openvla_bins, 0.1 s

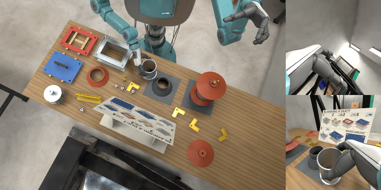R 33 -165 1233, 64 40 66, -30 92 -27, 79, tips 15 0 124, 21 94 125, 4 94 125. L 310 -208 648, -78 55 -30, -62 -65 44, 96, tips 15 12 123, 21 -106 124, 4 -106 125. Base. Camera 1251, 1 -28 -96

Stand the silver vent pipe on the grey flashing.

128 128 126 128 128 128 171 128 128 128 128 128 128 128 128 128 128 128 128 128 128 128 255 128 128 128 128 128 128 128 128 128 128 128 128
